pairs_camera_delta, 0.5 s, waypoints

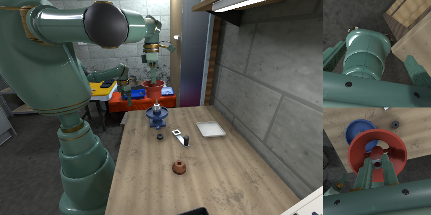R -37 -130 671, 3 89 46, 6 46 -89, 19. L -241 -45 1000, 2 89 46, 56 37 -74, 110. Base. Camera 473, -3 -89 -46

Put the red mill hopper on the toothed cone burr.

R: position x=+5 y=-42 z=+41 rotation rx=+0.1 ry=-1.6 rz=-0.2 grip=-12 | L: position x=+0 y=+0 z=+0 rotation rx=-0.1 ry=+0.0 rz=-0.1
